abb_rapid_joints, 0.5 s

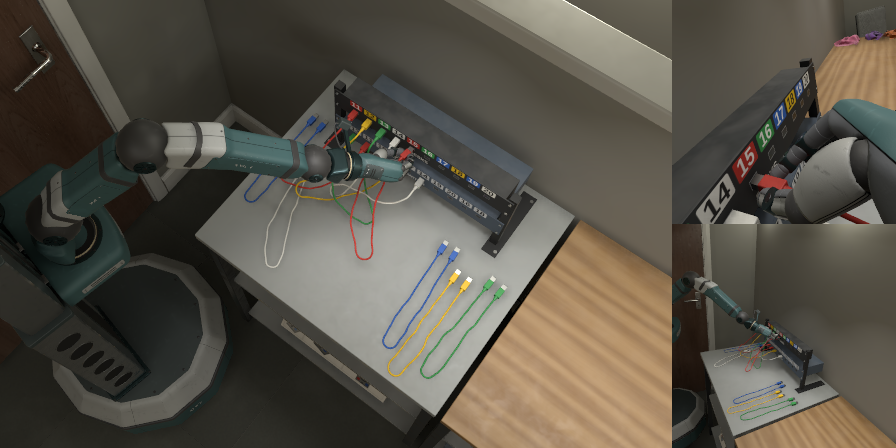R joints 32 40 85 -10 65, 731 -374 1010, 80 14 -58, 21 -98 4, 3, tips 16 34 124, 16 59 125, 6 45 63. Torso joints 573. Base. Camera 111 -866 2480, 25 30 -92, 75 -67 -1
MoveAbsJ [31.9,40.4,85.4,-9.8,64.7], vmax, fine, tool0;
g_MoveTo 2.7;
Set_thumb [16.3,34.1,123.7];
Set_index [16.1,58.7,125.5];
Set_middle [6.4,44.8,62.7];
Set_torso [572.9];
Set_base [0.0,0.0,0.0];

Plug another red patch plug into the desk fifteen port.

MoveAbsJ [31.6,40.6,85.0,-9.6,64.4], vmax, fine, tool0;
g_MoveTo 0.0;
Set_thumb [18.1,50.3,117.7];
Set_index [18.8,41.5,118.3];
Set_middle [6.4,44.9,62.7];
Set_base [0.1,0.0,0.0];
